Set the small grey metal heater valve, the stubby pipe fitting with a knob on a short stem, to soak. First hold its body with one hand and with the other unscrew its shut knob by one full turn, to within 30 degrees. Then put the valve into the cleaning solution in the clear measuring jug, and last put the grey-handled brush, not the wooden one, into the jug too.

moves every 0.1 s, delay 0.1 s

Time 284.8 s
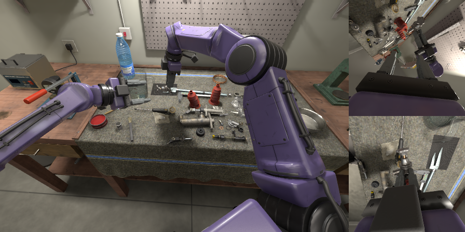C545 R493597398485599503473493596014e541532323 L473581363574534557483427566055e393571258

R498477463491479509500 L499499500554525541500
R499478464492479508500 L499499500554524541500e504521502
R499479467492481508500 L500500500553524540500
R500483473494484506500 L500500499546521535500
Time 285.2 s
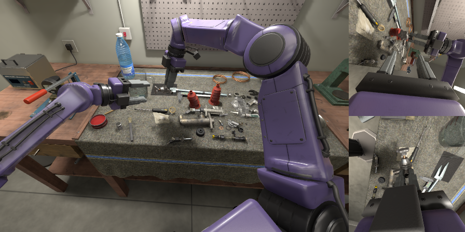C545 R493590386476597489452498588014e548528320 L473581364574534557534407512055e393578259

R500487480495488505500 L500500500537517528500
R500492488 L500500500523510518500
Le502507500
L500500499505502504500
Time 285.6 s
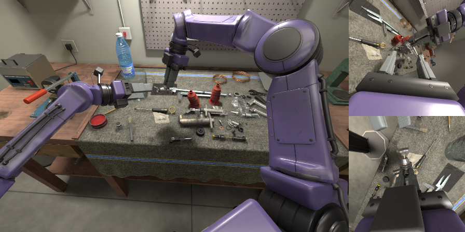C545 R492585379473594480440500580014e552526319 L473580364574534557560428465055e395582260

hold
R500499499
hold
L501500500
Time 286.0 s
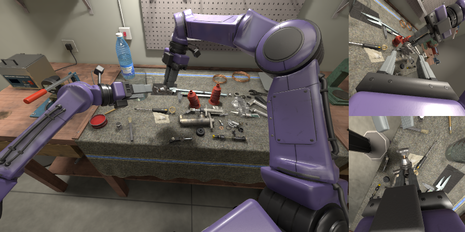C545 R492585379473594479439500579014e552526319 L473580363574534557562432461055e395583260

L503501502
L507503505
L513505510
L519508515
L522510518
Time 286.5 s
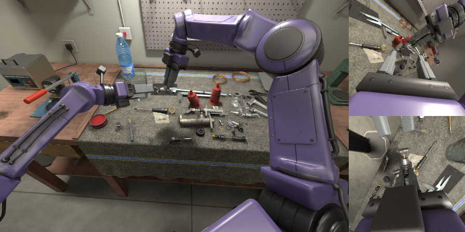C545 R492585379473594479439500579014e552526319 L475581365574534557562432461055e397583261

L524511518
L520509515
L515507511
L509504506
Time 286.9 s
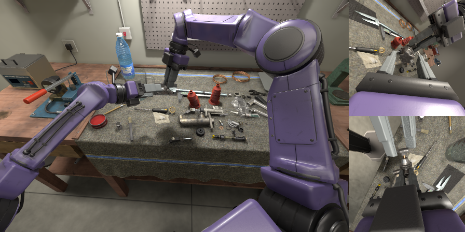C545 R492585379473594479439500579014e552526319 L482585371574534557562432461055e403583266

hold
L501500501
hold
hold
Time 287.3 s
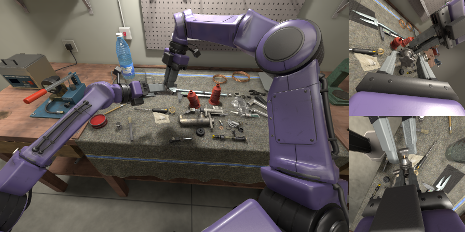C545 R492585379473594479439500579014e552526319 L484586372574534557562432461055e406583267

hold
L500499499500500500460
L500500499500500500460
L500500499500500500462
hold
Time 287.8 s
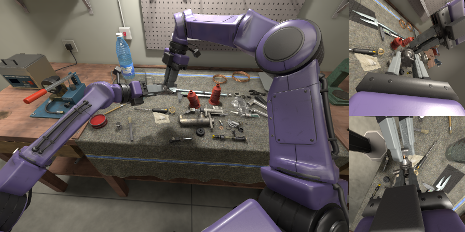C545 R493585379473594479439500579014e552526319 L484586372574534557562432461033e406583267

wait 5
L500499500493497494500
L500499500484493487500
L500499500472487478500e498493500
L500499499462482470500
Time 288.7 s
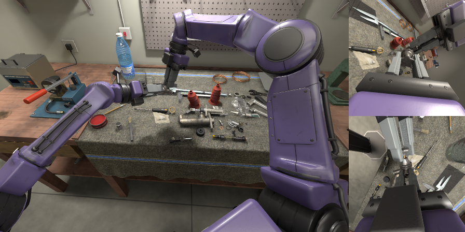C545 R493585379473594479439500579014e552526319 L484586372574534557559427467033e406583267

L501499499454479465500
L501499499450477461500e496486499
L501499500448476459500
L501499500447475459500
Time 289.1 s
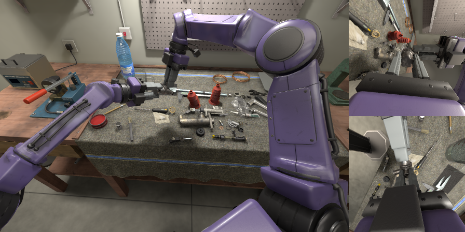C545 R493585379473594479438500579014e552526319 L484586372574535557532406516033e405579267

R499499500499501501500 L500499500447475459500
L500499500447474459500
R499500499 L500499500447474458500e498480499
L500499500446474458500
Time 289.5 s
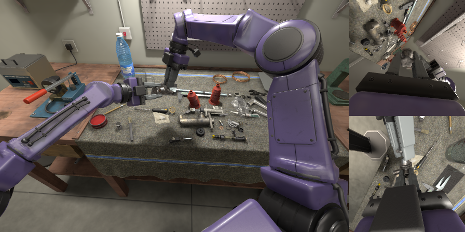C545 R493585379473594479438500579014e552526319 L484586372575535557481429568033e404573267

L500499500446475458500
L500499500446475458500
L500499501446474459500
L500499501446474459500
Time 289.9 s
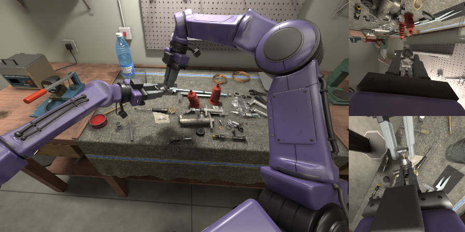C545 R493584379473594479438500579014e552526319 L484585372575534557441495581033e403566267

L500499501446474459500e504480500
L500500501446474459500
L500500501446475460500
L500500501446475460500
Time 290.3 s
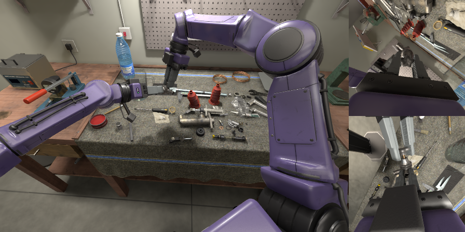C545 R493585379472594479439500579014e552527319 L484585372575533557437564545032e404561266

L500500501446475460500
L501501500446475460500
L501501500445475460500
L501501500445475459500
